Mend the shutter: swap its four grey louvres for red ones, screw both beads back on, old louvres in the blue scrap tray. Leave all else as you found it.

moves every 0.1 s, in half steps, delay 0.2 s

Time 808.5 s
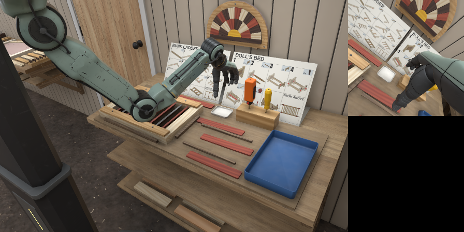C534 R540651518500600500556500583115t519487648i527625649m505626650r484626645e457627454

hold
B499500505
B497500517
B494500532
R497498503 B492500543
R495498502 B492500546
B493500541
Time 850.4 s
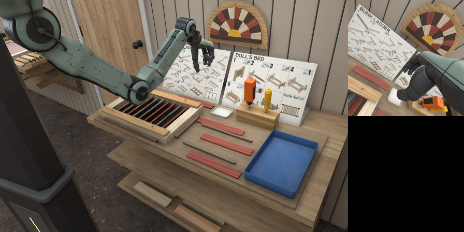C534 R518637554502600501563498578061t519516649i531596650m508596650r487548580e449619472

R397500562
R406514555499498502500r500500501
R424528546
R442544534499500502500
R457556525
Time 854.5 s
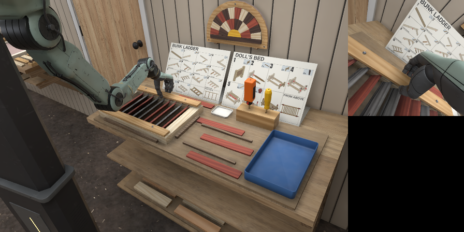C534 R466688584500600500561500579038t519528648i531585650m508585649r487549574e421628477

R500496500
R500494500r500501497
R500492500
R500490500
R500490500r499502499
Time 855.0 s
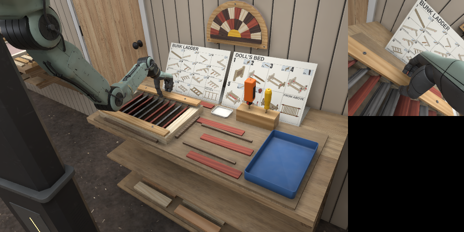C534 R466686584500600500561500579038t519528648i530585650m508585649r487550569e421628477

hold
hold
hold
hold
R507498503
R517498505
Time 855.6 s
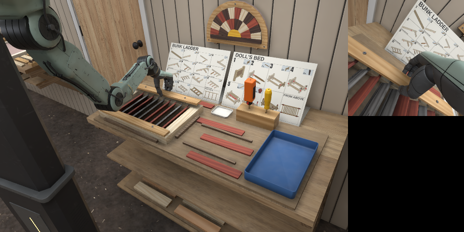C534 R466685584500600500561500579038t519528648i530585650m508585649r486552568e421628477

R519498506502500501500
R517502505
R512508503
R506512502
R502516501
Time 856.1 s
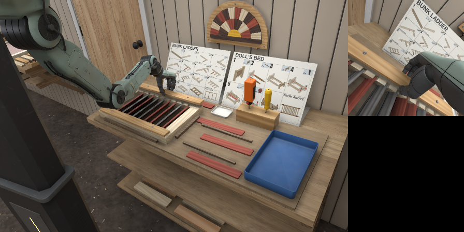C534 R470685586499600500561500579038t519528648i530585650m508585649r486552568e423627479

R500518500t502519496i499490498m500491498
Rt501506499i500496499m500497499
R498502499t500499500i500501500m500501500
hold
Ri500501500m500501500
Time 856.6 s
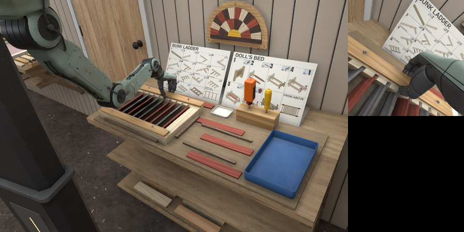C534 R470689586499600501561500579039t519527649i530585650m508585649r486552568e423626479

R500500500t500499500i500501500
Rt500497500i500503500m500503500
Rt500493500i500506500m500507500r500498503
Ri500504500m500505500r501497507
Rt500497500m500502500r501497508
Rr500499507
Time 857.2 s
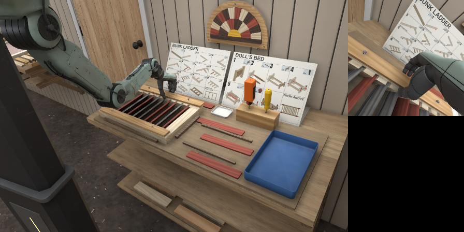C534 R470689586499600501561500579052t519521649i531592650m508592650r486551569e423626479

Rr500499505
Rr500500503
Rr500500502
hold
R498496499t500498500i500502500m500502500
R495472496
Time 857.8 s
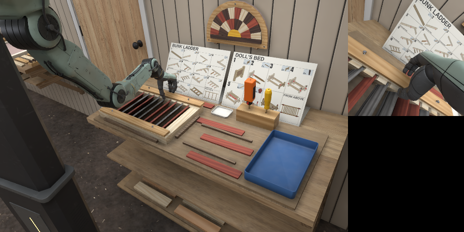C534 R470689586499600501561500579054t519520649i531592650m508593650r486549579e423626479

R488450486i500502500
R465460459
R442484432
R430496415
R423498410
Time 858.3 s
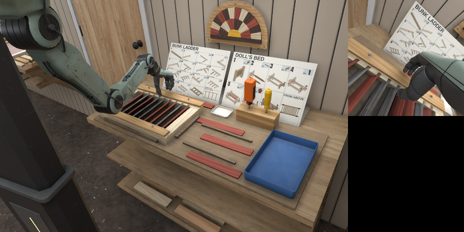C534 R465682579499600501561500579057t519518649i531594650m508595650r486549580e420630474

R420500407
R422500408
R422498408497500501500
R420498407
R422500408
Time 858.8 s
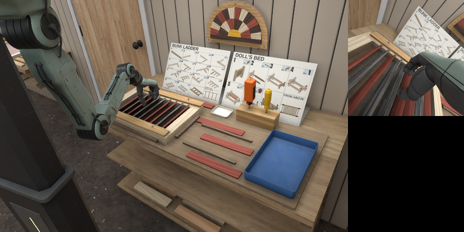C534 R444680555500600501561499579058t519518649i531594650m508595650r486549580e408641449

R426500409497500501500
R440510428
R459524449
R479522473
R492510492
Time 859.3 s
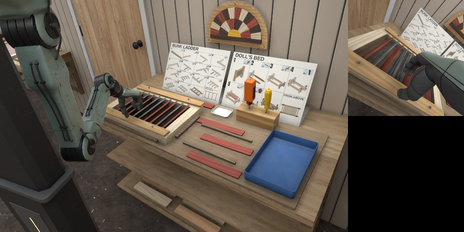C534 R425681532500600501561499579058t519518649i531594650m508595650r486549580e401643423

hold
hold
R500512500
R501526498t500502500i500498500m500498500
R501528498i500499500m500499500
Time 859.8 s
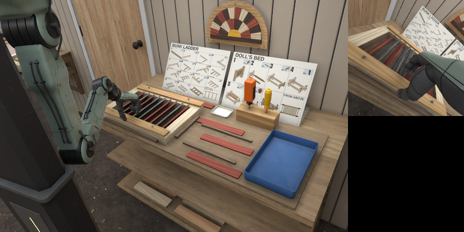C534 R423684530500600500561500579058t519518649i531594650m508595650r486549580e401643419

R500524500t501508500i500496500m500497500r500500499
R500512500t500501500i500499500m500499500r501500500
Rt500504500i500497500m500498500r501500500
R500500500t500499500i500499500r500500501
Rt500503500i500496500m500497500
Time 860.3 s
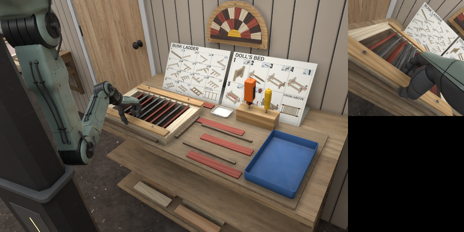C534 R424689530500600500561500579051t520522649i531592650m508592650r487549579e401643418

Rt500504500i500495500m500495500
R500500500i500495500
Rt500504500i500495500m500495500
Rt500499500i500500499m500495500
Rt500504499i500497499m500498499r500500499
Rt501515497i499493499m500495498r500500497
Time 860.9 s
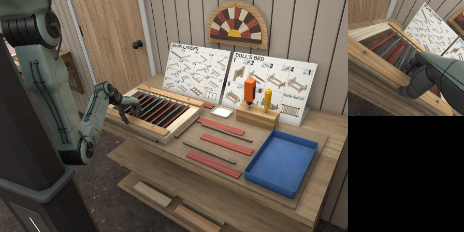C534 R424689530500600500561500579042t520526649i531586650m508587650r487549580e401643418

Rt502525494i499489498m500492497r500500496
R500496500t502526494i499488498m500490497r500500496
R500490500i499487497m500489497r500500497
R500488500r500500497
R500490500i498486497r500500497
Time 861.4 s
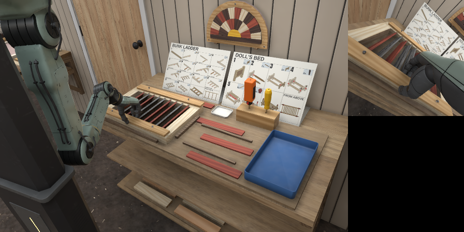C534 R424689530500600500561500579038t520528648i531585650m508585649r487549576e401643418

R500494500m499488496r500501497
R500494500r500501497
R500494500
R500494500r500501497
R500492500
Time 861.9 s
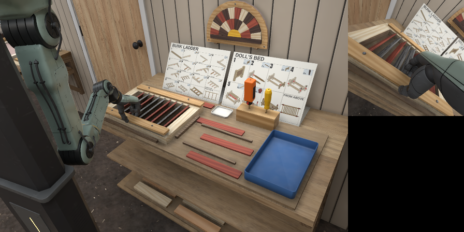C534 R423687530500600500561500579038t519528649i530585650m508585650r487550571e401643418

R500490500
R500492500r500501499
hold
hold
hold
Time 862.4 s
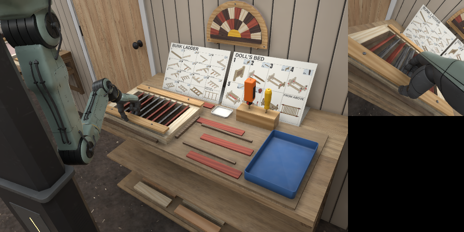C534 R423685530500600500561500579038t519528649i530585650m508585649r487551568e401643418

R496498494
R492498488500502500500
R488500486502502501500
R490504487
R494510493
R498514499
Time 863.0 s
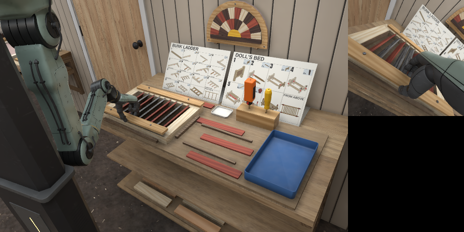C534 R422685528499600501562500578038t519528649i530585650m508585649r487551568e401643416

R500516500
R500516500t502519496i499490498m500492498
R501510498t501506499i500497499m500497499
Rt500499500i500501500m500501500
hold
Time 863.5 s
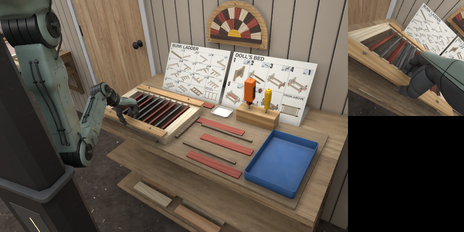C534 R421689527499600501562500578038t519528649i530585650m508585650r487551568e401643415

Ri500501500m500501500
Rt500499500
Rt500498500i500503500m500503500
Rt500493500i500507500m500506500r500499503
Ri500508500r500498507
Rt500496500i500507500m500503500r500497508
Rr500499507
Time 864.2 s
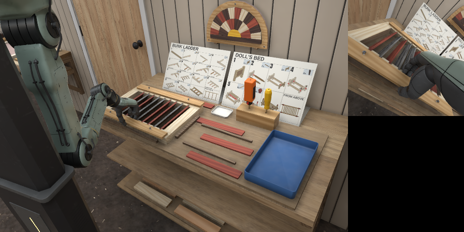C534 R421689527499600501562500578048t519523649i531589650m508590650r487551568e401643414

Rt500501500i500499500r500499505
Ri500497500r500500503
hold
Rr500500501
hold
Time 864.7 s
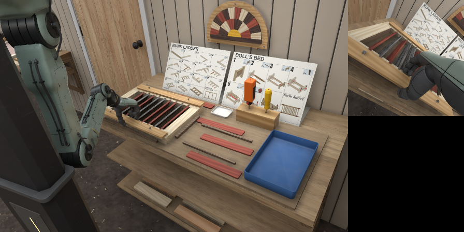C534 R421689527499600501562500578055t519520649i531594650m508593650r487548579e401643414

hold
R500484500t500503500i500497500m500497500
R500468500t500507500i500493500m500493500
R500466500t500510500i500490500m500490500
R500470500t500511500i500489500m500489500
R500482500t500511500i500489500m500490500
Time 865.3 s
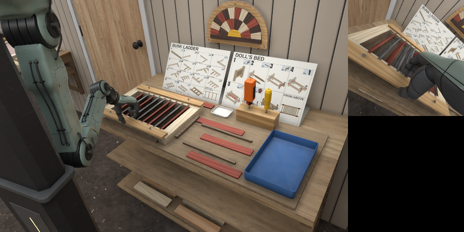C534 R421685527499600501562499578045t519524649i531588650m508588650r487548580e401643415

Rt500503500i500495500m500495500
Rt500503500i500496500m500496500
Rt500505499i500497499m500497499r500500499
Rt500499500i500501500m500501500r500500498
Rt500493501i500508502m500498497
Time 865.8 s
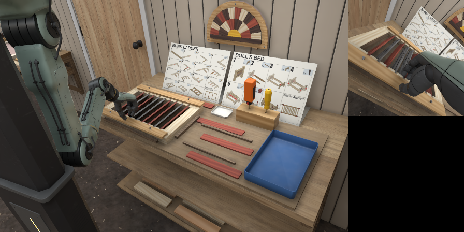C534 R421682527499600501562500578023t519535649i531577650m508576650r487548580e401643416

Rt500479503i498524504m499484483
Rt500465501i494535501m499478464r500500501
Rt500463498i493537497m499482452
Ri492522496m501493464r500500502
Rt500487498i494512497m501498482
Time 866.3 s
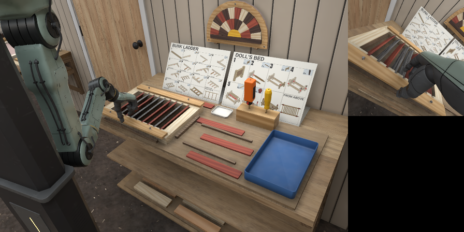C534 R421682527499600501562500578053t519509651i527607653m507556621r487548578e401643416

Rt500493498m501499493
Rt500496499m500500495
hold
R506500501501506503500t500505501i500491501
R517498501503518503500t500508501i500487502
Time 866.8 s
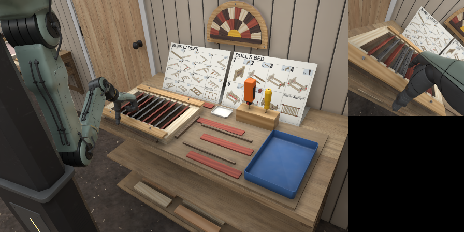C534 R421682527499600501562500578082t519487648i520625648m508552591r487548580e401643416

R525498502506524502500t500510501i500487501
R527500503506526502500t500510500i500489500
R528500501506526502500t500511500i500490500
R530498502506528502500t500511500i500490500
R530498502505528504500t500511500i500489500
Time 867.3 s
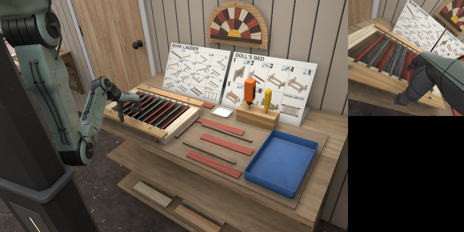C534 R427682527497600505576499565060t519501649i520607650m508552590r487548580e401643417

R530498502506528502500t500511500i500489500
R530500502506528502500t500510500i500489500
R530500502506528502500t500510500i500489500
R530498502506528502500t500510500i500489500
R530498502506528502500t500510500i501489500
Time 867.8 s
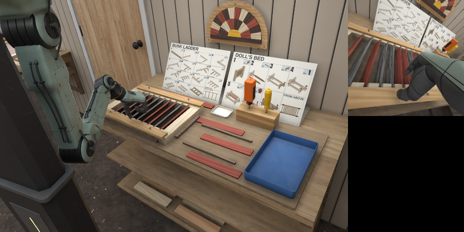C534 R435681528495599512591499542034t519517649i520590650m508552590r487548580e401643421

R528500501505528504500t500510500i501489500
R528500501505528504500t500510500i500495500
R530498502506528502500t500511500i500495500
R530498502504528502500t501505499i501494499m500501499r500500499
R528500501504528502500t500500499i500499500m500501500r500501500
